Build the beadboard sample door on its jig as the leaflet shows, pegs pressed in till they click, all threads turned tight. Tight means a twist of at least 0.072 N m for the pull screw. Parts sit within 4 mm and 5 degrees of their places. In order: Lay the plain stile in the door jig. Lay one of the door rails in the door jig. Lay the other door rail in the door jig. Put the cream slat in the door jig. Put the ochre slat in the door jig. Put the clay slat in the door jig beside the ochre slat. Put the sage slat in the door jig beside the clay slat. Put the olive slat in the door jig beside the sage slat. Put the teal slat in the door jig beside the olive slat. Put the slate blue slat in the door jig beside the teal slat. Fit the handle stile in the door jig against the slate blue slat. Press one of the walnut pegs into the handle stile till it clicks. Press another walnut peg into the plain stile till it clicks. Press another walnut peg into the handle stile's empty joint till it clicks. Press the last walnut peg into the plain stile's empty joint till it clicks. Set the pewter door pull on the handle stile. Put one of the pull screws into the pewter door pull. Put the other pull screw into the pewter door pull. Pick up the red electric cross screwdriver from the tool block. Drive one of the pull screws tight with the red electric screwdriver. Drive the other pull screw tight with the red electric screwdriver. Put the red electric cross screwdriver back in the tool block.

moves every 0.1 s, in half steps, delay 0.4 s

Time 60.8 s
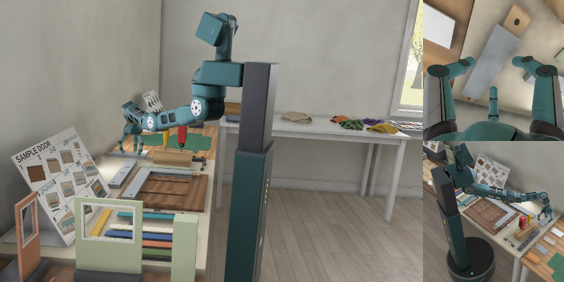C514 R403637713500600497490497401078t500453653i541524653m459524653e446582648

R500508500
hold
hold
hold
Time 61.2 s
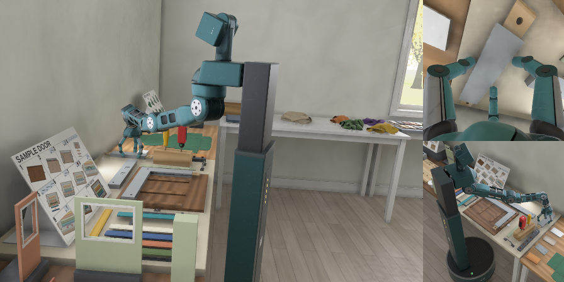C514 R403640713500600496490496401078t500453653i541524653m459524653e446582648

Rt500505500i496497500m504497500
hold
Rt500505500
Rt500500499i496497500m504497500
Rt500499500i495497500m504497500
Rm500500499
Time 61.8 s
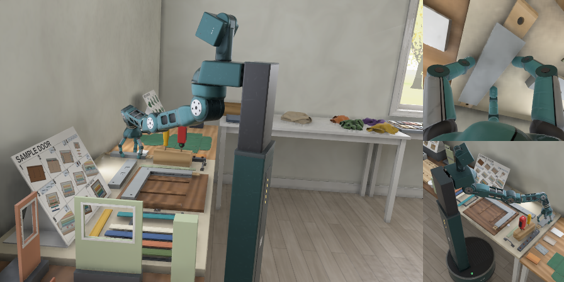C514 R403641713500600497490497401077t500454653i541523653m459524653e446582648

Rt500504499i498499499m502499499
Rt500509499i496497499m506496499
Rt500513498i492495498m511493498
Rt500511498i492495498m510494498
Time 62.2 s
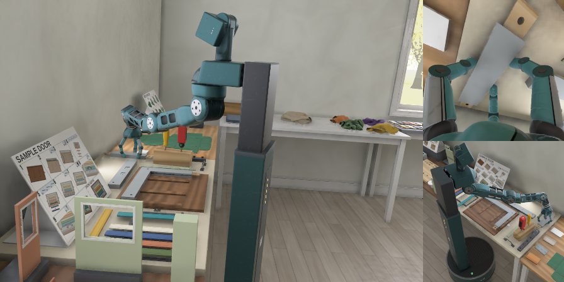C514 R403641713500600497490497401068t500455652i535520653m464521653e446582648

Rt500512498i491494498m510494498
Rt500511498i492494498m508494498
Ri492494498m508494498
Ri493494498m507495498
Ri494494498m507494498
R500498500i494494498m506494498
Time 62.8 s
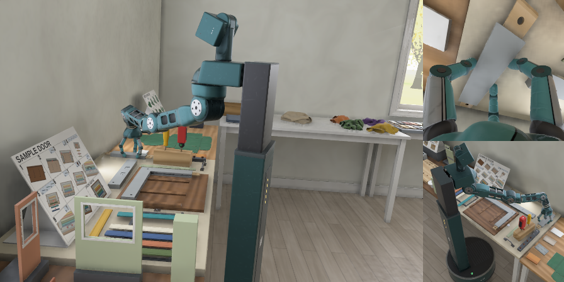C514 R403641713500600497490497401062t500457653i532519652m468519652e446583648

R500496500i494494498m506494498
R500490500i495494498m506493498
R500484500i495493498m506493498
R500478500i495493498m506493498
R500476500i495493498m505493498
R500476500i496493498m505492498
R500482500i496493498m505492498
R500488500i496493498m505492498
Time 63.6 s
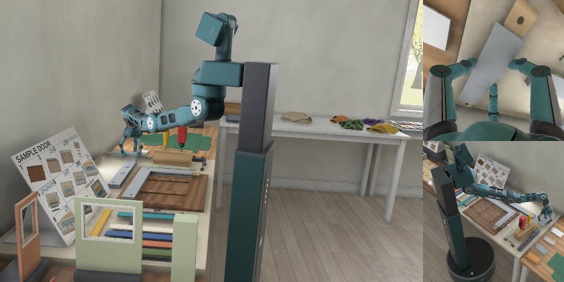C514 R403639713500600497490497401062t500457653i532518652m468519652e446583648

Ri496493499m504492498
Ri497493499m504492498
Ri497492499m504492498
Ri497492498m504492498
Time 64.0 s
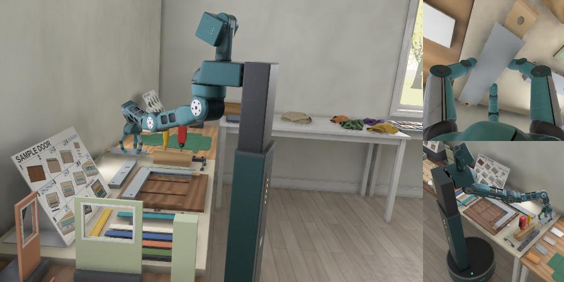C514 R403635713500600497490497401062t500457653i532518652m468519652e446582648

R500498500i497492498m504492498
R500490500i497492498m503492498e500492500
R500480500i497492499m503492498e500482500
R500468500i497492499m503492498e500470500
R501462498i497492499m504492498e500462500
R500452500i497492499m504492499e500456500
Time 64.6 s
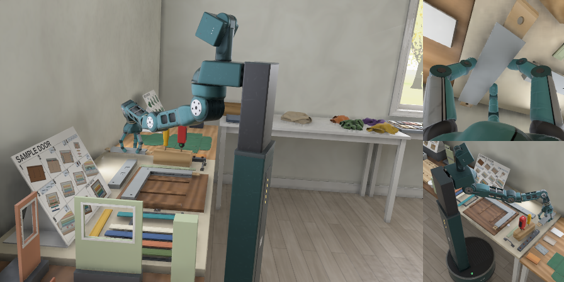C514 R403634713500600497490497401062t500457653i532518652m468518652e446582648

R500446500i497492499m504492499e500456500
R500448500i497492499m503492499e500458500
R501454498i497492498m504492498e500458500
R501460498i497492499m504492498e500456500
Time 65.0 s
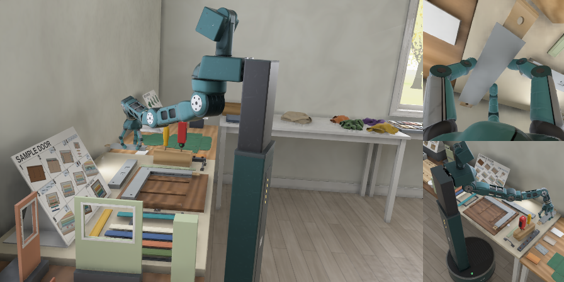C514 R403629713500600497490497401062t500457653i532519652m468519652e446576648

R500454500i497492499m504492498e500454500
R500456500i497492499m504492498e500456500
R500454500i497492498m503492498e500458500
R500458500i497492498m503492498e500458500
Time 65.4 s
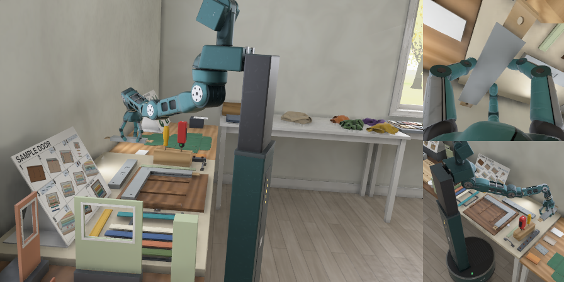C514 R403618713500600497490497401062t500457653i532519652m468519652e446567648

R500460500i497492498m503492498e500460500
R501460498i497492499m504492499e500460500
R501456498i498492499m504492499e498458499
R500454500i498492499m504492499e498454499
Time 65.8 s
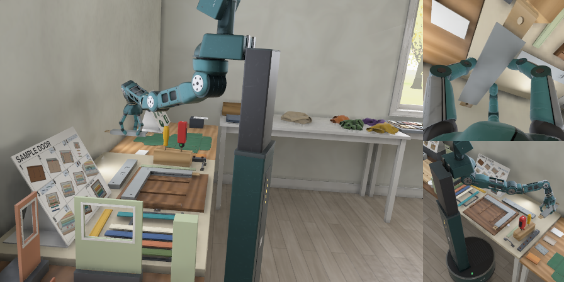C514 R403609713500600497490497401062t500457653i532519652m468518652e446558648

R500454500i497492499m504492498e498456499
R500454500i497492499m504492498e500456500
R500456500i497492499m504492498e500456500
R500458500i497492498m503492498e500456500
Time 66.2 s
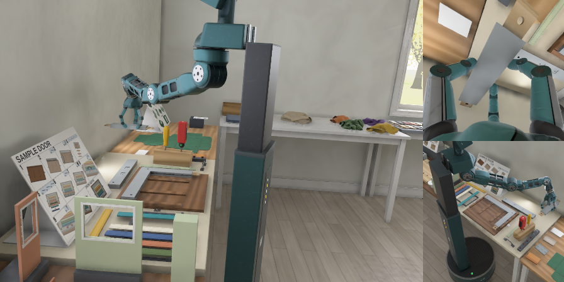C514 R403600713500600497490497401062t500457653i532519652m468519652e446549648

R500456500i497492498m503492498e498458499
R500456500i497492498m503492498e498460499
R500458500i498492499m504492498e498462499
R501464498i498492499m504492498e500462500
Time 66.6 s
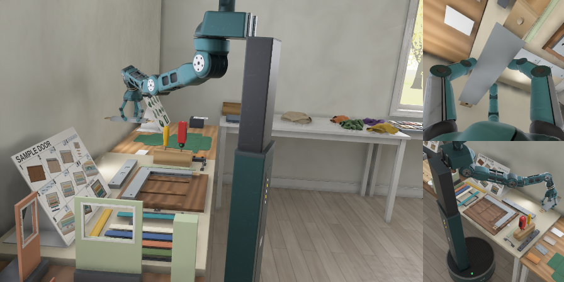C514 R403591713500600497490497401062t500457653i532519652m468518652e446540648

R501462498i498492499m504492498e501460498
R500464500i497492499m503492498e501456498
R500472500i497492499m503492499e498464499
R500482500i497492499m503492499e498478499
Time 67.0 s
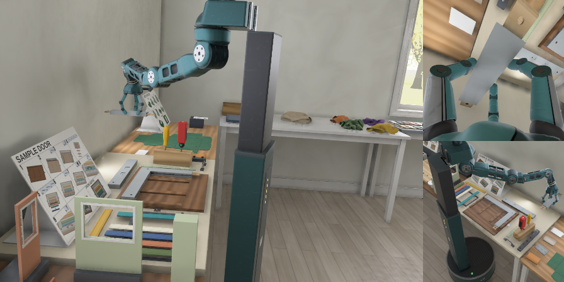C514 R403583713500600497490497401062t500457653i532518652m468519652e446531648

Ri497492499m503492499
Rt500512497i497492498m504492498
Ri497492498m504492498
Ri497492498m504492498
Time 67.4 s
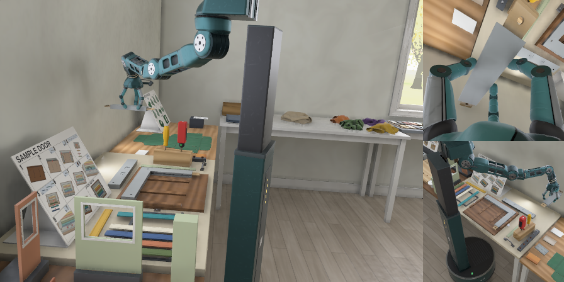C514 R403576713500600497490497401062t500457653i532519652m468519652e446523648

Ri498492499m504492498
Ri498492499m504492498 B499500501
Ri498492499m504492498 B491500507
Ri497492499m503492499 B478500517
Rt500512498i491495498m508495498 B464499528
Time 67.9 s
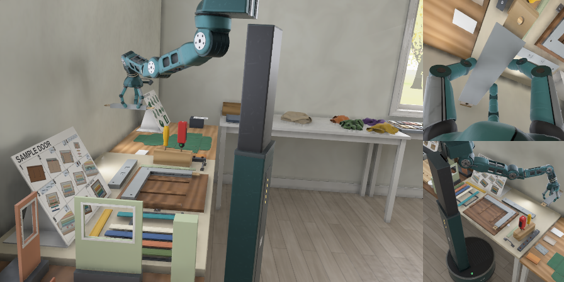C514 R403575713500600497490497401062t500457652i532518652m468519652e446522648

R509490492 B452499537
R509490492 B443498544
R507494495 B438498548
B437497550
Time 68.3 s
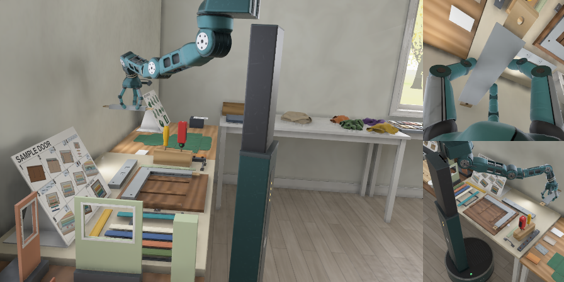C514 R403576708500600496494496400062t500457652i532519652m468519652e448522645

B440498547
B448498542
B459499533
B472499523
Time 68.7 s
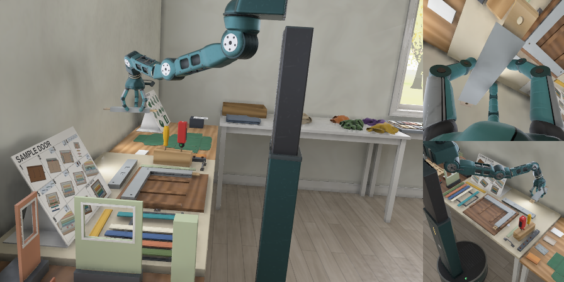C514 R412574685500600497507497400061t500456653i531518652m469518652e462522630

B486500510
R493504505
hold
hold
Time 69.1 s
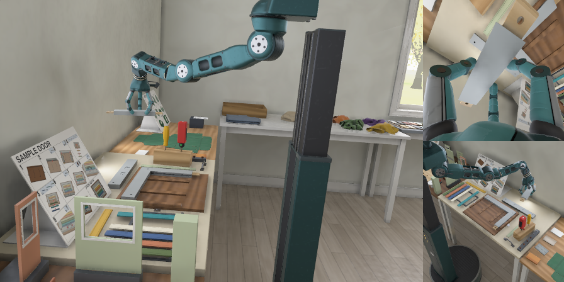C514 R421574667500600497518497402060t500456653i531518652m469518652e478522617

hold
hold
hold
hold
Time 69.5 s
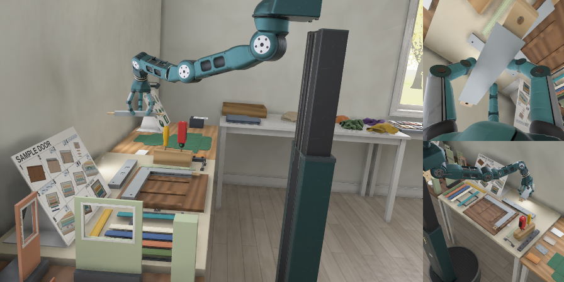C514 R421575666501600497519496402060t500456653i531518652m469518652e481522616

hold
R502508489
R514514472502502501500
R529528448503504500500
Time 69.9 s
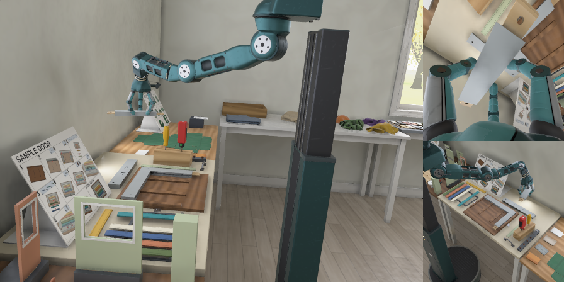C514 R422575666500600497519497402060t500456653i531518652m469518652e481522616

R539538428503504500500
R549552407503504500500
R554558399503506500500
R558562394501508498500
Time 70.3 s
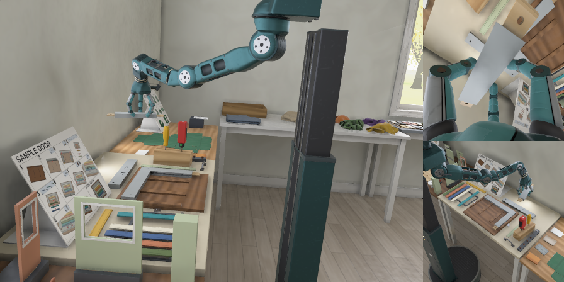C514 R423577663500600497518497402060t500456653i531518652m469518652e482527614

R561560394500508500500
R561560394500506500500
R561560394500506500500
R558560394500508500500
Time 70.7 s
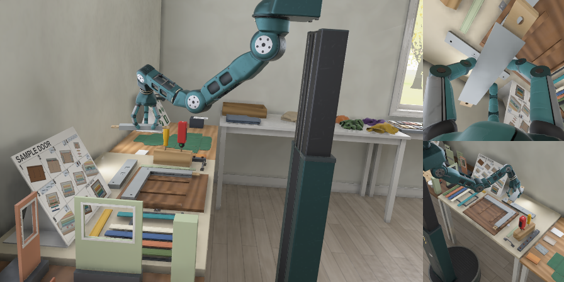C514 R433588643500600500514500401060t500456653i531518652m469518652e491549602

R558562394498508499500
R558562394498506499500
R560560395498506499500
R560560395498508499500
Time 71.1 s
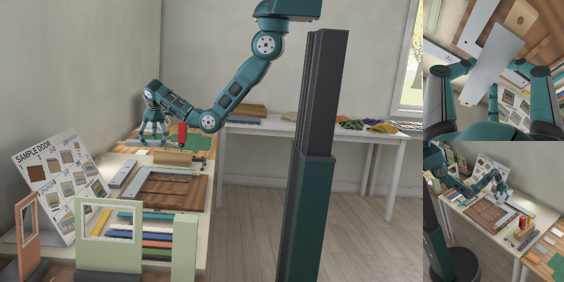C514 R446601621500600500509500400060t500456653i531518652m469518652e505565588

R560560395497508497500
R561562394497506497500
R558560397497506495500
R553554406497506495500
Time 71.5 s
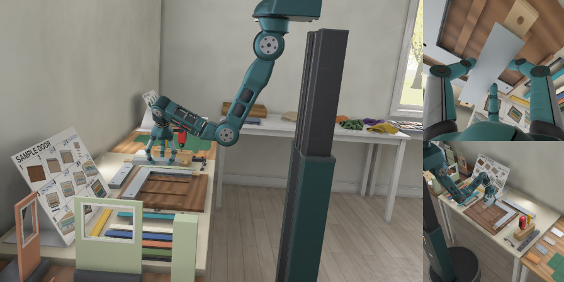C514 R458614599500600500504500400060t500456653i531518652m469518652e520574577

R544546419495506496500
R533534441497504497500
R519522463497502497500
R510510482
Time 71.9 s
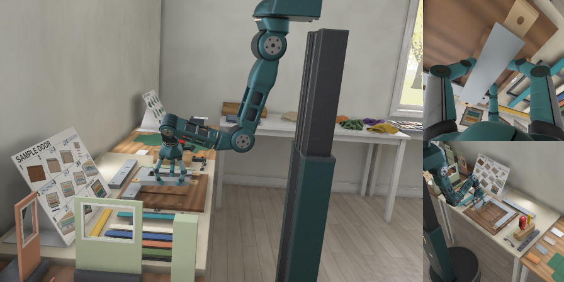C514 R470626577502600499499499400060t500456653i531518652m469518652e532577571

hold
hold
hold
hold
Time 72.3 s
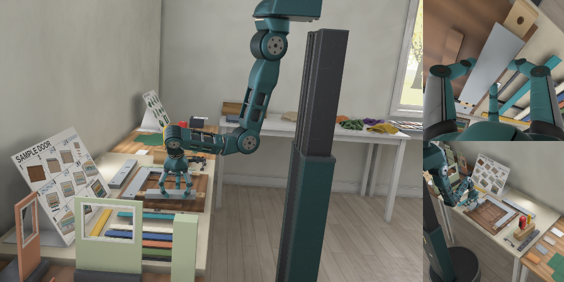C514 R476633566504600498496498400060t500456653i531518652m469518652e536578569

R498504499
R498508499502500501500
R498514499
R498516499
R496512499
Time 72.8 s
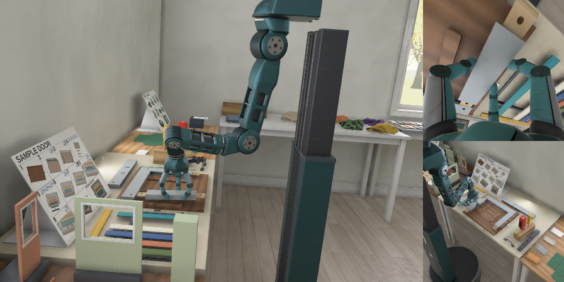C514 R476633566504600497497497400060t500456653i531518652m469518652e536578569

R493506499
R490502499i493495498m507495498
R487500499i493495498m507495498
R484498500i493495498m507495498
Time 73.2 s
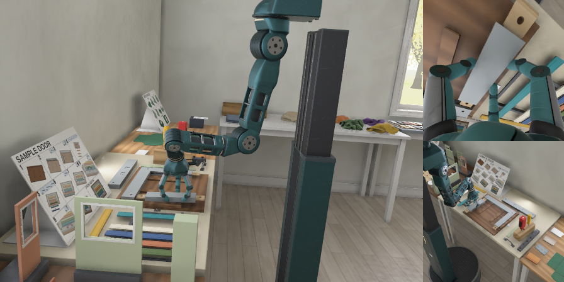C514 R476636566504600498496498400060t500456653i531518652m469518652e536578569

R484498500
R482500500502500501500
R479500500
R477500501
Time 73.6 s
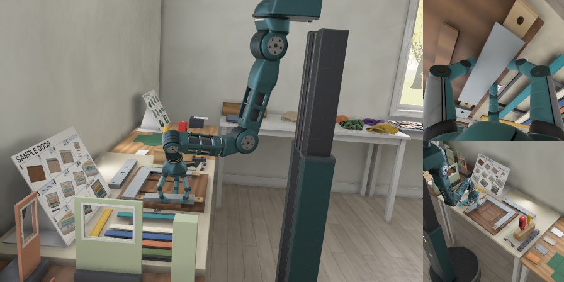C514 R474637566504600498497498400060t500456653i531518652m469518652e534577569

R477500501499500502500
R480500501
R484500500500500503500
R489500498
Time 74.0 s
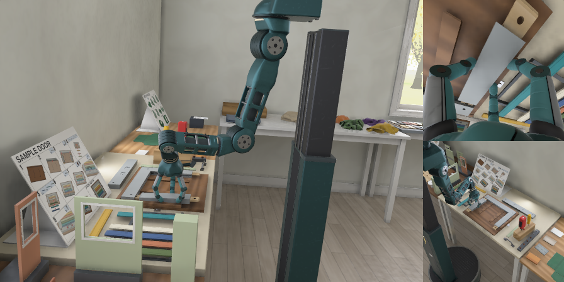C514 R470636566503600498497498400060t500456653i531518652m469518652e531577568

R491500498t500509498i495497498m505497498
Rt500503500i498499500m502499500
R497500500t500499500i501500500m499500500
Rt500499500m498501500
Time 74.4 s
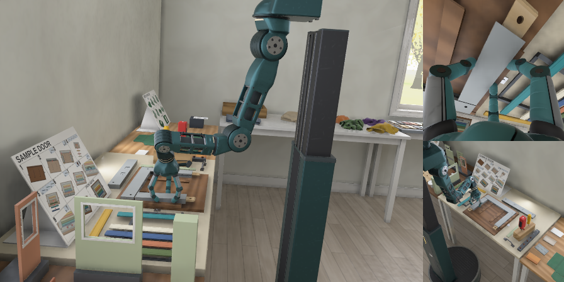C514 R466637566502600498497498400060t500456653i531518652m469518652e528576567

Rt500499500i502501500m497502500
Rt500499500i503501500m497502500
Rt500495500i507504500m492504501
Rt500494499i509505500m489506500
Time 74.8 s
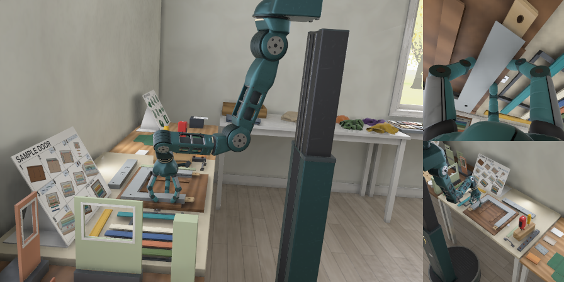C514 R465637566502600498496498400061t500454653i531518652m470518652e527576567

Rt500497500m488507501
Rt500501500m490506501
Rt500504500m496502501
hold
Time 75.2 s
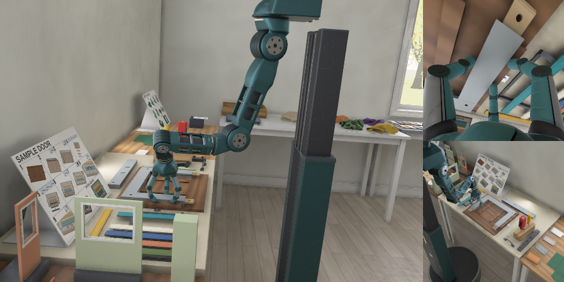C514 R465637566502600498497498400067t500452653i534520652m466519652e527576567

hold
hold
R500496500
R500490497m501500500
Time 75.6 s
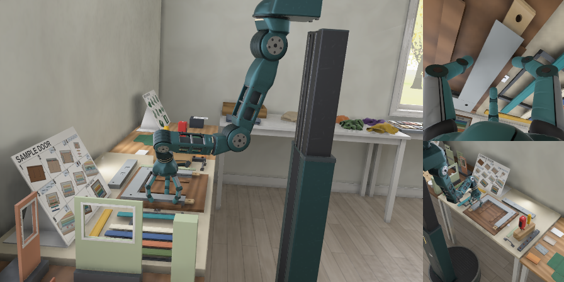C514 R465637566502600498497498400082t500451653i541524652m456525652e527576567

R499482489500494500500
R497478473502484501500m502499500
R498480448502470501500m502499500
R496488422502456501500t500503500i498499501m502499500
R496498395500440503500t500508500i493496501m507496500
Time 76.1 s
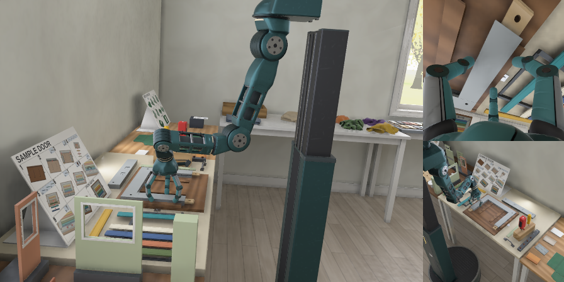C514 R465635565502600498497498400081t500452653i541524652m456525653e527576567

R495508378500430503500t500512500i490494501m510494500
R496512371500426500500t500512500i490494500m510494500
R494512373500428500500t500505500i495497500m510494500
R495510384499434502500t500505500i495497500m505497500
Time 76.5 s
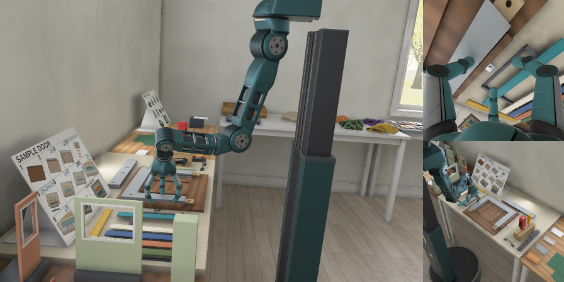C514 R464632553501600500522499402078t500453653i540523652m458524653e527575564

R495510403497444500500m504497500
R497508431497458500500t500507499i492495498m506497498
R499504456497474500500t500502500i498499500m502499500
R500502479499488502500
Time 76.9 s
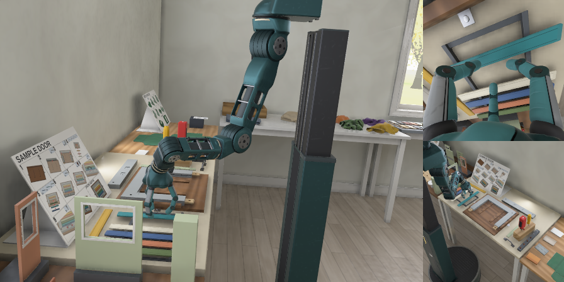C514 R463634527500600501567500426054t500465653i531518653m469518653e526574556

R500500494500496500500
Rt500499500
hold
hold
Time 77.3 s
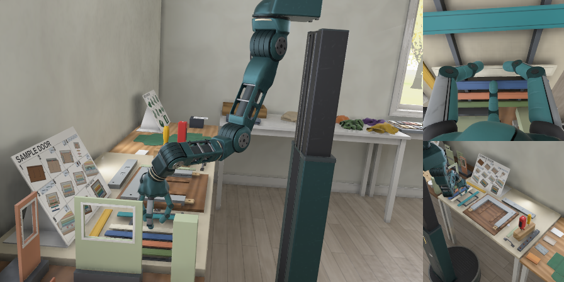C514 R462636514500600500584500446043t500470652i525515652m474515652e524572550

hold
R500504500
R502510501
R502516501
R503520503
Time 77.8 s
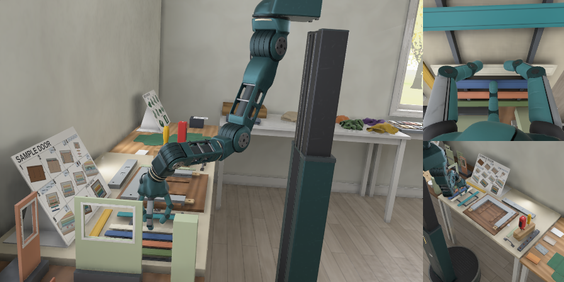C514 R462636514500600500585500447046t500468652i527515653m473516653e524571550

R502518504
R500516506
R499510507
R499506504
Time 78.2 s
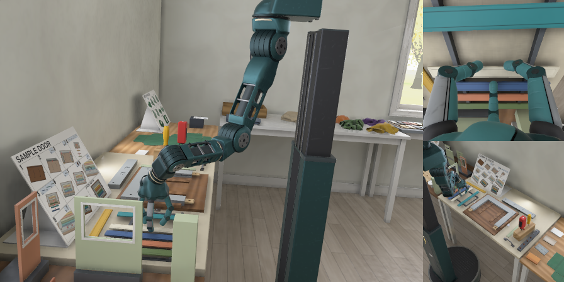C514 R462638514500600500585500447046t500468652i527515653m473516653e524571550

hold
R500502500
Rt500503500i497498500m503498500
Rt500505500i495497500m505497500
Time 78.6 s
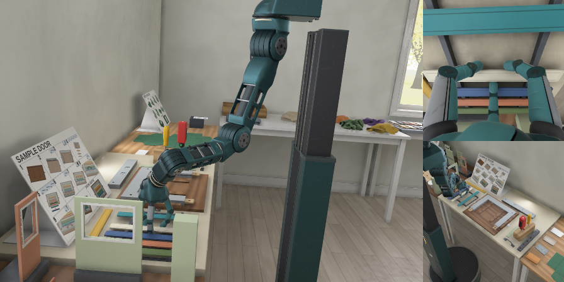C514 R462641515500600500585500447046t500468652i527515653m473516653e524572550

hold
Rt500505500i499499500m500500499
Rt500505500m500500499
Rt500506500
Rt500501499i496498498m504498499
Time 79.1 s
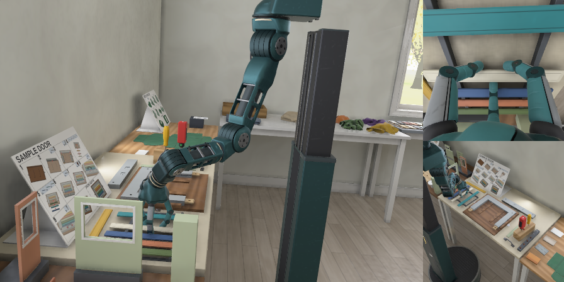C514 R462641515500600500585500447042t500471652i525514653m475515653e524572550

Rt500501499i494496498m507496498
Rm508496498
Rt500503499
Ri496498499m506497498
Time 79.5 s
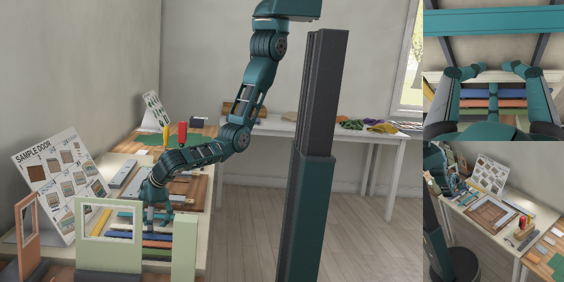C514 R462641515500600500585500447039t500475653i524514653m473515653e524572550

hold
hold
R500496500i496499499
R502492501
R502484504500502500500
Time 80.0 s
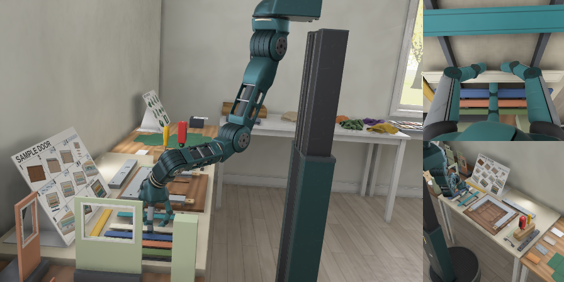C514 R462641515500600500585500447036t500476652i521512652m474515653e524572550

R504476511500506500500
R506472529500514500500i496500499m506496498
R513474552500524500500i496500499
R521478579500536500500i496500499m506496498
R526482600500546500500i496500499m506496498
